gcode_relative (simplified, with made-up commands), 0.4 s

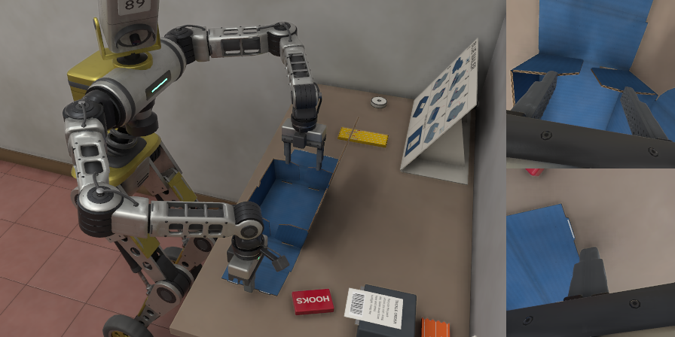R 506 -306 32, 1 1 -100, 3 -100 -1, 0. L 484 103 89, 4 0 -100, 100 3 4, 78. Base. Camera 833 -993 985, -32 71 -63, 91 41 -1

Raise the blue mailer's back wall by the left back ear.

T1 G91 G1 X0.7 Y-3.6 Z-9.9
T2 G91 G1 X0.0 Y0.0 Z0.0 A0.0 B0.0 C0.0 S80.0
